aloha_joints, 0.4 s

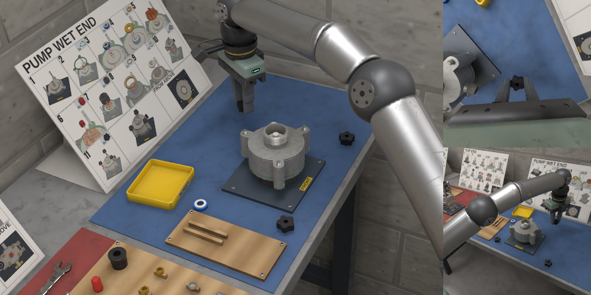R joints 40 54 28 42 -22 87 -81, 630 -346 944, 0 1 -100, 86 -51 0, 28. Torso joints 404. Camera 71 607 1714, 43 -65 -62, -87 -49 -8
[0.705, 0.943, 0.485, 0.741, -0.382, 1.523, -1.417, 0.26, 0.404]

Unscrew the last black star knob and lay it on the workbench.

[0.697, 0.982, 0.415, 0.813, -0.346, 1.404, -1.096, 0.00, 0.404]
